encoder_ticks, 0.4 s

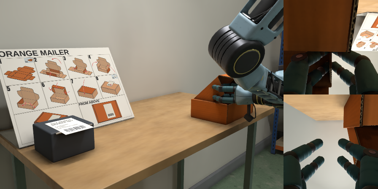R joints -33 49 -34 125 -75 -50 15, 378 -226 898, 97 -1 -24, 1 100 1, 25, tips 19 -21 131, 19 21 131, -19 20 131, -19 -20 131. L joints 39 18 -112 95 -50 -100 25, 417 28 889, 100 2 -5, -2 100 -3, 0, tips 19 6 130, 19 -6 131, -19 -5 130, -19 7 131. Torso joints 766. Base. Camera -28 841 1057, 70 -69 -19, -70 -71 -1
1671,2607,1666,3472,1198,1482,2223,25,19,-21,131,19,21,131,-19,20,131,-19,-20,131,2496,2248,770,3134,1480,913,2333,0,19,6,130,19,-6,131,-19,-5,130,-19,7,131,766,0,0,2048

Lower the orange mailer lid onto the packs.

2004,2718,1710,3581,2154,1291,1698,25,19,-21,131,19,20,131,-19,20,131,-19,-21,131,2496,2248,770,3135,1479,911,2333,0,19,-20,114,19,34,97,-19,33,96,-19,-33,98,765,0,0,2048
